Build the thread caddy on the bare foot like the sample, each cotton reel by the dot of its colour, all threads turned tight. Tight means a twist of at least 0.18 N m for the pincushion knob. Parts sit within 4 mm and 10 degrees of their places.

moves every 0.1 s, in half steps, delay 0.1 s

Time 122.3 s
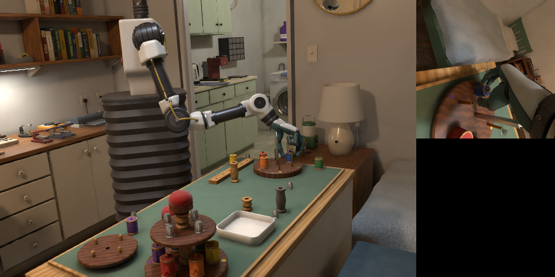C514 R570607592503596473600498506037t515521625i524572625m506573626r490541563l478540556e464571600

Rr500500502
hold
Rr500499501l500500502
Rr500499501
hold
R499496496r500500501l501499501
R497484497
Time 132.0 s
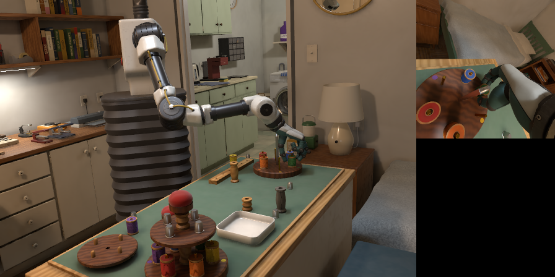C514 R568606577501600502598499519036t515521625i523572626m506572626r490541565l479540559e463560571

Rr500499501
hold
R497498497r500500501l500499501
R497488497
R497472497t500499500i500501500m500501500
R497458497
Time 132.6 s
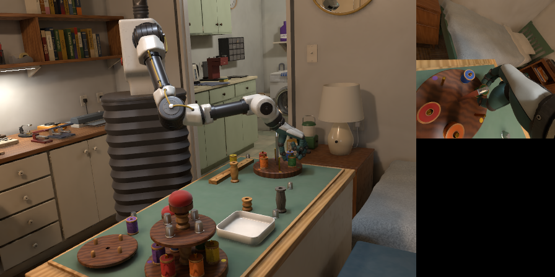C514 R568603577501600502598499519036t515521625i523572626m506573626r490540566l478539560e463559570

R497452497
R498456494
R498468494
R499484496
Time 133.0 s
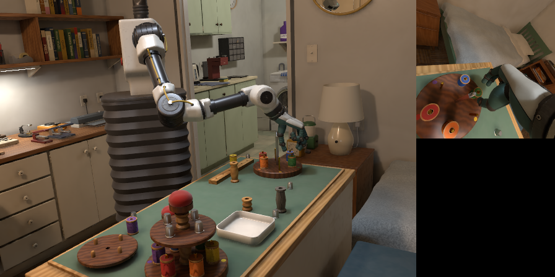C514 R568594577501600502598499519038t515521625i524573626m506573626r490540566l478539560e463556566

R497496497
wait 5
R496504495
hold
hold
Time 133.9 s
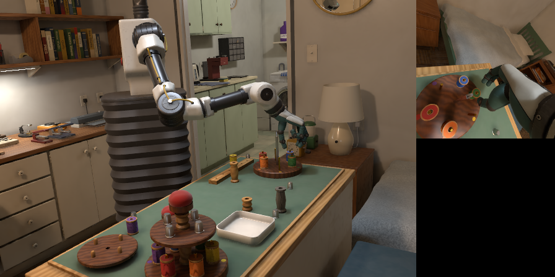C514 R568594577501600502598499519038t515521625i524573626m506573626r490540566l478539560e463555566

hold
B499499497
B497496489
B494493477
B491489465
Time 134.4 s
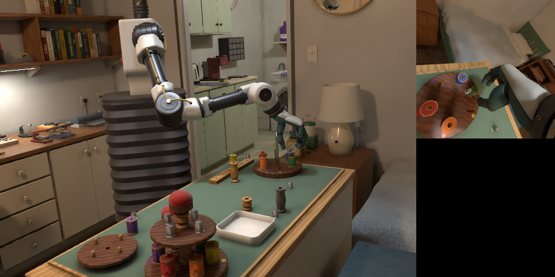C514 R565594571501600502599499516038t515521625i524573626m506573626r490540566l478539560e459555563

B488485453
B485481442
B483479434
B481478427
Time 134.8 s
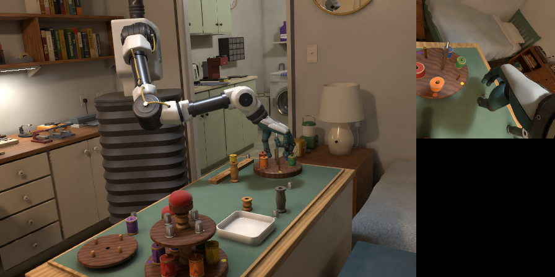C514 R544594543501600502600499500038t515521625i524573626m506573626r490540566l478539560e438555552

B479476422
B478475419
B478475418
B479476419
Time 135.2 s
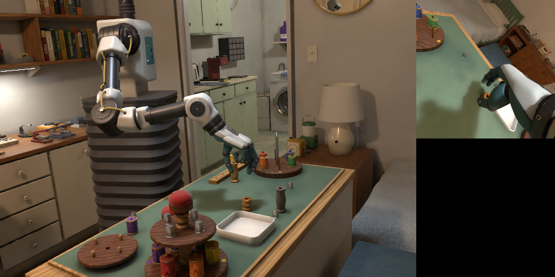C514 R507594510502600502597499477038t515521625i524573626m506573626r490540566l478539560e406555542

B480476423
B481477427
B482479435
B485482443
